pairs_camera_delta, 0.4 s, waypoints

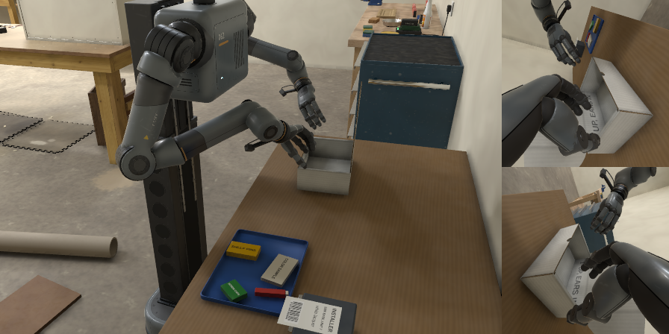R 166 -35 1359, 61 70 37, 24 -61 76, 66, tips 16 5 125, 27 90 127, 6 86 126, -14 60 112. L 236 -161 1597, 53 84 12, 24 -29 93, 42, tips 17 -17 124, 26 -75 125, 6 -76 125, -15 -76 121. Base. Camera 741, -2 -88 -47

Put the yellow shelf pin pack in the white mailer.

R: position x=+0 y=+0 z=+0 rotation rx=+0.1 ry=+0.0 rz=+0.0 grip=+30 thumb thumb_x=+0 thumb_y=-18 thumb_z=-3 index index_x=+2 index_y=+16 index_z=-3 middle middle_x=+0 middle_y=+20 middle_z=-2 ring ring_x=+1 ring_y=-20 ring_z=-45 | L: position x=+0 y=+0 z=+0 grip=+1 thumb thumb_x=+0 thumb_y=+0 thumb_z=+0 index index_x=+0 index_y=-1 index_z=+0 middle middle_x=+0 middle_y=+0 middle_z=+0 ring ring_x=+0 ring_y=+1 ring_z=+0 | base forward=+0 left=+0 turn_left=+0.0
